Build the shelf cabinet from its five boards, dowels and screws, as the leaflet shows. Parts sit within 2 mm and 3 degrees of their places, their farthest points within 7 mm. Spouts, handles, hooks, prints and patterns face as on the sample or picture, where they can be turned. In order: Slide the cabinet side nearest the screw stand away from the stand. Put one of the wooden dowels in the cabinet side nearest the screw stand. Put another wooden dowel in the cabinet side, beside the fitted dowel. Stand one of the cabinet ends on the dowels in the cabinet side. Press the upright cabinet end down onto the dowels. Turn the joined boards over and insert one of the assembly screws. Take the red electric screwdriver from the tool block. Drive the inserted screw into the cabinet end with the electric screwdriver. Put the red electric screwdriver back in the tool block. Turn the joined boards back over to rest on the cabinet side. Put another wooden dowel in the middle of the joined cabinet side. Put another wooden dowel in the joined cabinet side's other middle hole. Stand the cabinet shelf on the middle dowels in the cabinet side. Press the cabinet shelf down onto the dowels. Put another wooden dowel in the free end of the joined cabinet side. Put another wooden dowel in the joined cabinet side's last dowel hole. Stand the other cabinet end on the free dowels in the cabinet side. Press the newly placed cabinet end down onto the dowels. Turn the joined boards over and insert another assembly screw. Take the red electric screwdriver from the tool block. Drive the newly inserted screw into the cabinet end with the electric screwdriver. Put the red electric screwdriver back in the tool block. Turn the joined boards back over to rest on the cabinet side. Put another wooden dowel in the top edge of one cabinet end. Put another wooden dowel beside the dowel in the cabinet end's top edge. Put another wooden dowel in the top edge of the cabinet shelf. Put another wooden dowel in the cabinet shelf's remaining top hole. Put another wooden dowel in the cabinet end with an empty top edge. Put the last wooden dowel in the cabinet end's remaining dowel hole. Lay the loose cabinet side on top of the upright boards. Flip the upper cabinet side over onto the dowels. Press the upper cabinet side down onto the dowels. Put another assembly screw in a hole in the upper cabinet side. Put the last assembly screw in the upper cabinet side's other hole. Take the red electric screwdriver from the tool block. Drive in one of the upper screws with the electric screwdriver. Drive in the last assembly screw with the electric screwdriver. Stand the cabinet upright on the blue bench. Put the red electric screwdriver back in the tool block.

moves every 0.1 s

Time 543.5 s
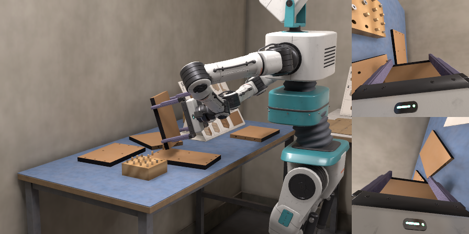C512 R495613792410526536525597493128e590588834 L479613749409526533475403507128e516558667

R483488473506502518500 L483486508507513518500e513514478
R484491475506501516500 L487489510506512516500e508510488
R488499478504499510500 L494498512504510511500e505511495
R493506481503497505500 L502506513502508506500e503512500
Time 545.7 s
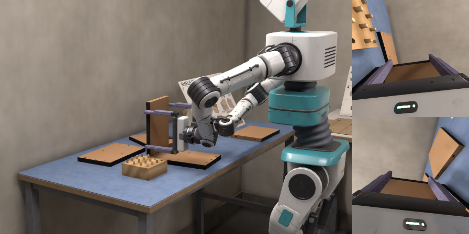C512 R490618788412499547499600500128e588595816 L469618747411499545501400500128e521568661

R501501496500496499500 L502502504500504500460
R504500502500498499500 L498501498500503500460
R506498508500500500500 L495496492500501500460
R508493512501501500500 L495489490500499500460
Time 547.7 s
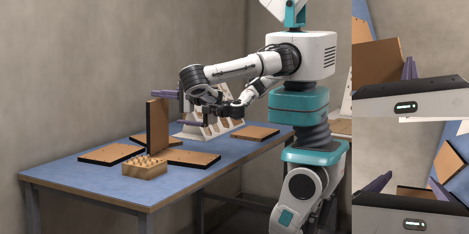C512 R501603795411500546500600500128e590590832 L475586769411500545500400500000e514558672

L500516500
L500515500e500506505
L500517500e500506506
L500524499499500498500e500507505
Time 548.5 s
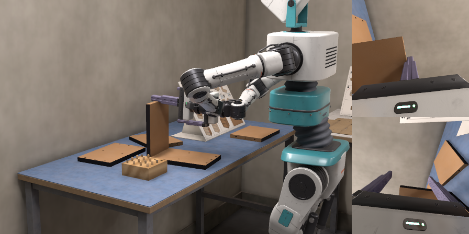C512 R502602795411500546500600500128e590590832 L475590769411493545506400496000e514563675

L496503501500500499510
L496503501499500499505
L497503501
L500504500500500499500
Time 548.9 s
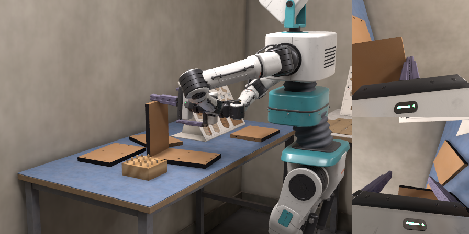C512 R501603795411500546500600500128e590591832 L474590770411493545506400497001e514563675

hold
hold
R508500508500500500460 L499497500
R518498516500500500460 L500489499
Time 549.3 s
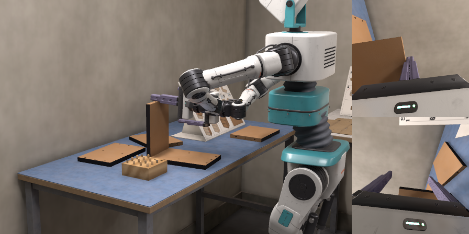C512 R502603796411500547500600500128e591590833 L475590769411494545505400497000e514563674

R527496524500500500460 L501483500e499490497
R532494528500500500460 L502484500e499490497
R528495525500500500460 L501491499e500495498
R519497518500501500460 L500497500e500499500
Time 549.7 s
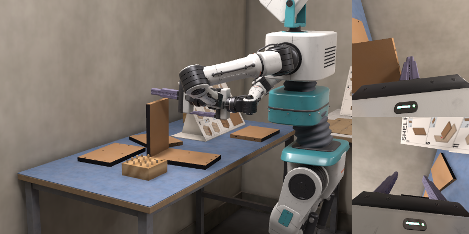C512 R516601808411501546501600500088e600589846 L475583769411494545505400497000e514559673

R509498509500501501460 Le499498500
R502499502500500501460
R500500500500500500460
R500500500500500500470
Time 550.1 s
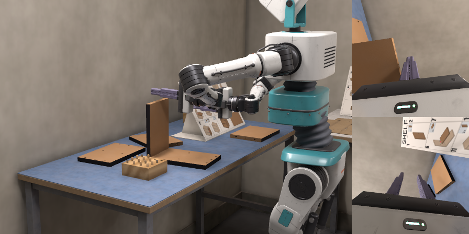C512 R517600809411500546500600500048e602588848 L475583769411494545505400497000e513559673

hold
hold
hold
hold
hold
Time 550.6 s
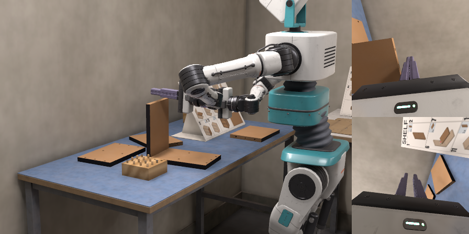C512 R517600809411500546500600500019e602588848 L475583769411494545505400497000e513559673

B500500503
B501500511
B501500521
R499500499 L500500499 B502500533
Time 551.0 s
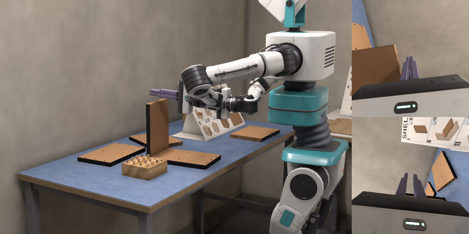C512 R514600804409500542500600500019e598588847 L474583763409494540505400497000e516559670

L500500498 B503500543
B503500552
B504500560
R500500499 L500500499 B504500567
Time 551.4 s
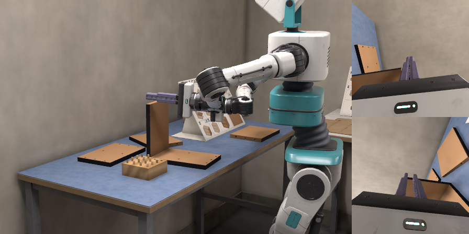C512 R503600785403500526500600500019e580588842 L471583736403494524506400498000e527559653

B505501572
L500500499 B505501575
B505500576
B504500576
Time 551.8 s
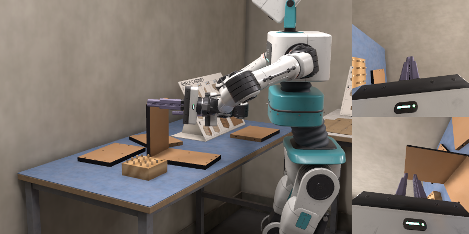C512 R495600759400500506500600500019e557589829 L474584705400494504506400499000e548559633

B504500574
B504500570
B504500565
B504501558
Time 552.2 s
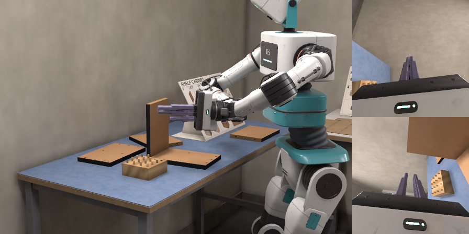C512 R493600731401500484500600500019e538589813 L484583674402494483506400500000e572559620

B504501550
L500500501 B503500540
R500500501 B502500530
B501500519
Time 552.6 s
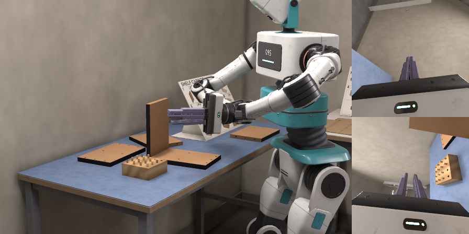C512 R495600713404500471500600500019e528589801 L493583655405494469506400501000e587559614

R500500501 L499500500 B500500508
L499500501
hold
hold
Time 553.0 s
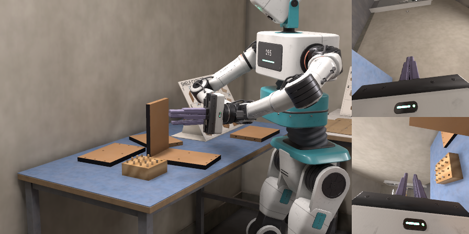C512 R495600713405500470500600500019e528589800 L494583655405494469506400501000e589559614

R500500500
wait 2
R496504501499501495500
R492509503499502489500
R487514505498503482500
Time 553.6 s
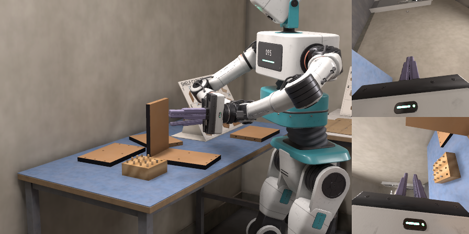C512 R494601713404505471506600499019e528589801 L494583655405494469506400501000e589559614

R483518507497504476500
R481521508497505473500
R481522508497506472500e497494506
R481522508498507472500e495492503
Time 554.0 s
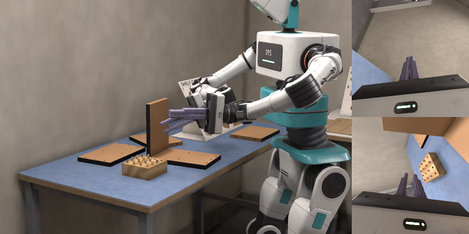C512 R485611717413543478546589492019e527587805 L494583655405494469506400501000e589559614

R482521508498508471500
R483522508498508471500
R484521508499509472500
R485520508500510472500
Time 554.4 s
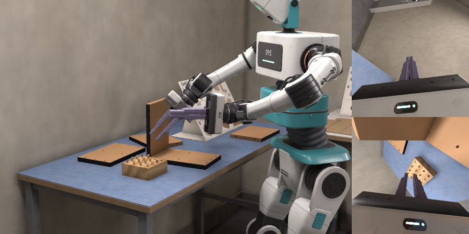C512 R477620720437576486577561481019e525585803 L494583655405494469506400501000e589559614

R485519508501510472500
R486519508501511473500
R486517508502512474500
R487515507502511476500
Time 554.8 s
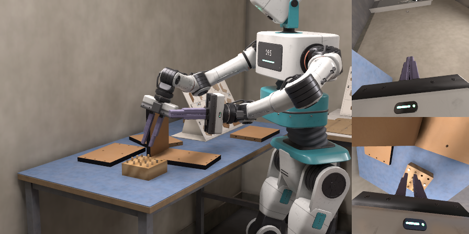C512 R471628724472596495591525467019e523579792 L494583655405494468506400501000e589559614

R489513507502509479500
R491511506502508484500
R493507505502506489500
R496504504502504494500
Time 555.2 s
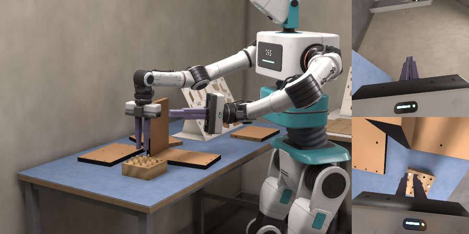C512 R467633726498600500590501457019e521571779 L494583655405494468506400501000e589559614

hold
R499501501500500500500
hold
hold
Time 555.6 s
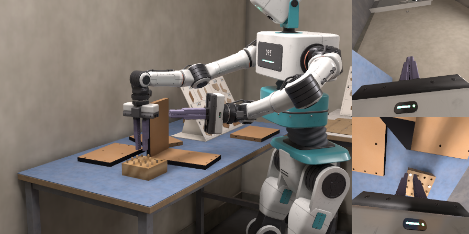C512 R466633726501600500590499456019e521570777 L494583655405494469506400501000e589559614

R500507500 L500500502506501499540
R501514500 L500501504512503498540
R501515500 L501501506519506497540
R500512500500500500481 L501501508525507496540
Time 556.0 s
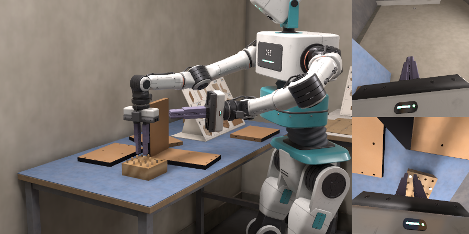C512 R467638726500600500590500456019e522571777 L494584656404502473503401484000e592558612

L501501509529507495540e519489490
R500501500 L501501510530507494540
R500490500 L502500510530507494540
R500479500 L502500510531506493540
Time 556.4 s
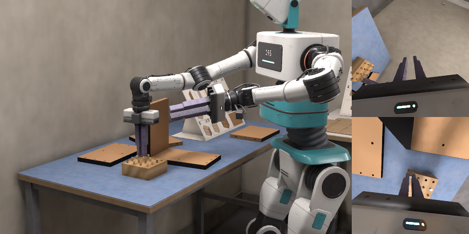C512 R467638726501600500590500456009e522571777 L494584660403520488491419442032e601554608

R500472500 L502500511531504491524
R500468500 L502500512530503490500
R500464500 L503500511529502490500e512490497
R500460500 L503500510529501489500e511490497
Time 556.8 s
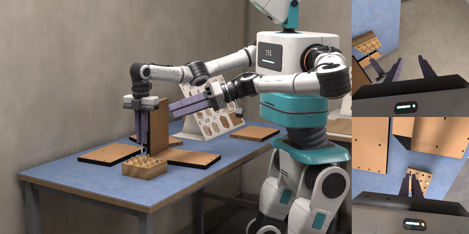C512 R467624726500600500590500456008e520566778 L495584665407535506478456413056e608550606

R500452500 L503500510529500488500e508490498
R500445500 L503500511529499487500
R501444500500500500500 L504500511528498486500
R501449500 L504499511528497485500
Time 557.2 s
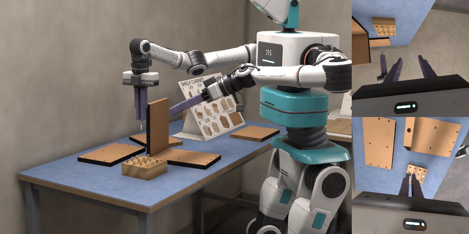C512 R467601726500600500590500456008e518555777 L497584670415547523476503403056e611546605

R500462500 L504499512528496484500
R500475500 L504499512527495484500
R500489500 L504498512527495484500
R500497500 L504498512527495484500
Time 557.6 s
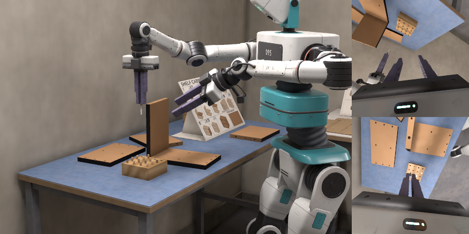C512 R467588726500600500590500456008e518547774 L498583674423553536487542410056e610545605

L504498512527495484500
L504498512526494483500
L504497512526494482500
L504496513526495482500
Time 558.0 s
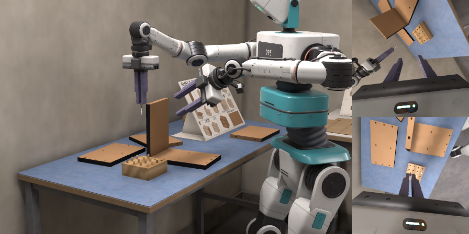C512 R467588726500600500590500456008e518547774 L500582680435553554513578439056e609546605

L504496512526496483500
L504496512526496482500e497505500
L505496511525497481500
L504495511525498480500
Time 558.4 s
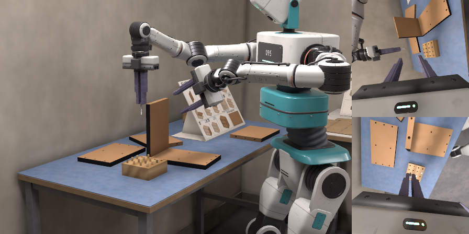C512 R467589726500600500590500456008e518547774 L502580685445546570540588473056e607548606

L504495511525498480500
L504495511524499479500
L504494511523500478500
L504494511523501478500e490519505
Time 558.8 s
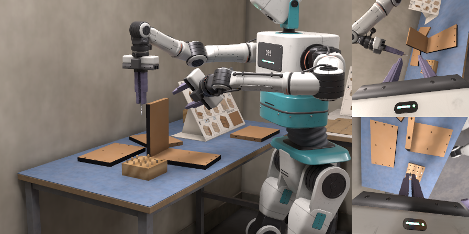C512 R467588726500600500590500456008e518547774 L504577690457534584567574505056e603553607

L504495510522502478500e489526507
L505495509521504477500e488528509
L504494509520505476500e486527511
L504495509519505476500e486528513
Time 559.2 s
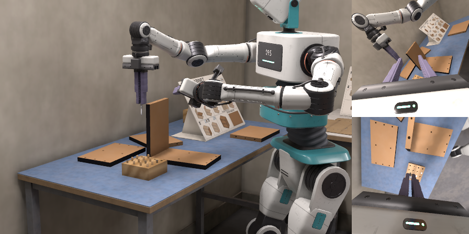C512 R467588726500600500590500456008e518547774 L505575694469520593587546519056e598565611

L504495508517506476500e487529515
L504495506516506478500e489527515
L502496505513504484500e492521512
L501497504508503489500e496515509
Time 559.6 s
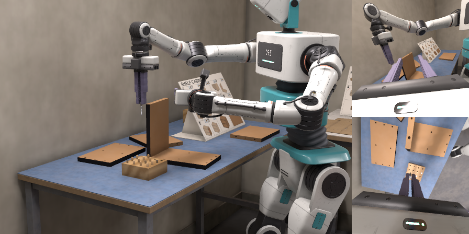C512 R467589726500600500590500456008e518547774 L507573697482502598598505518056e593576617

L501498502504501495500e498508505
L500500500501500499500
hold
hold
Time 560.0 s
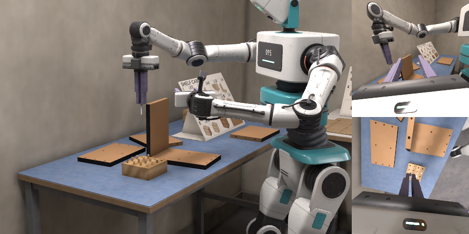C512 R467588726500600500590500456008e518547774 L507572697483500599599500517056e592578618

B500500499
B501500493
B504500482
R499500500 L500500501 B507500468
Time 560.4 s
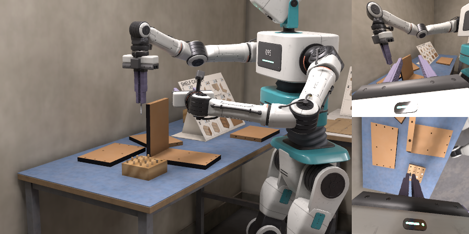C512 R466588728500600500589500455008e518547777 L506572699485500599599500515056e589578619

R498501501 L499500502 B510500456
R499500502 B512499445
B513499437
B514499431
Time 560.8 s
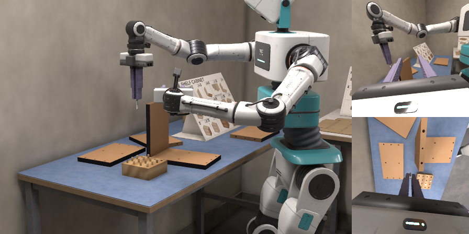C512 R461588755500600500580500440008e520547792 L495572719502500600600500498056e564578625

R501500501 L500500501 B515499428
B515499427
B515499428
B515499431
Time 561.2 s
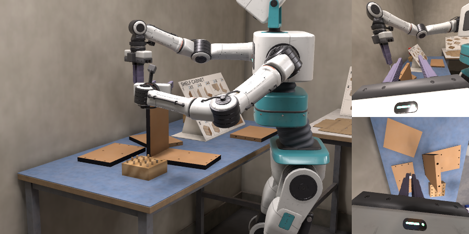C512 R461588789500600500564500424008e527547813 L486572747525500597597500475056e532578640

B513499437
B511499446
R500500499 L500500499500500500500 B509500456
R500500499501500500500 B507500467
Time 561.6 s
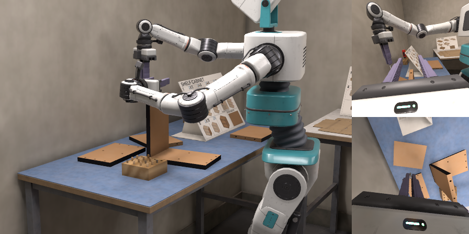C512 R466589815500600499550500414008e535547827 L484572769541500591591500459056e511578656

R499500498 L500500498 B504500480
hold
hold
R500499499
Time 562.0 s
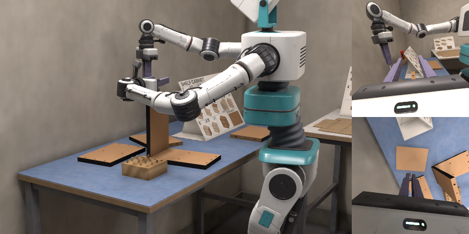C512 R467589820500600500547500412008e537547829 L484572773544500590590500456056e507578659

hold
R500500500
hold
hold
L500502500
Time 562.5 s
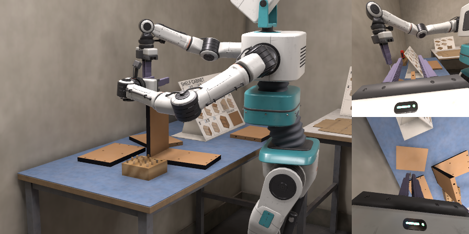C512 R467588820500600500547500412008e537547828 L484572773544500590590500456056e507578659

L501512500e503509503
L501523501e507518506
L501533501e510525510
L501539500
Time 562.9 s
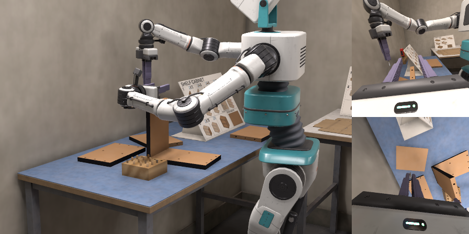C512 R467588820500600500547500412008e537547828 L484579773544500590590500456056e510585661

L501540500
L500538500
L500540501
L500543500
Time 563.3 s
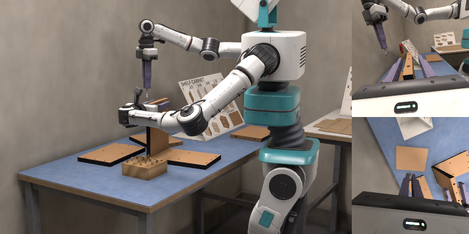C512 R467588820500600500547500412008e537547828 L484599773544500590590500456056e513592665

L500545500
L500544500
L500536500
L500525500
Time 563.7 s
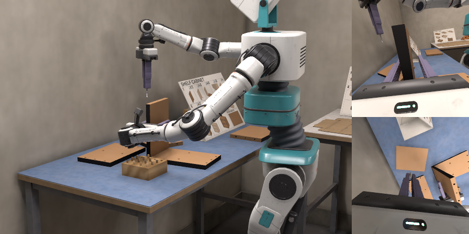C512 R467588820500600500547500412008e537547828 L484616773544499590590500456056e515597672

L500513500
hold
L500501500
L500500500
L500500500
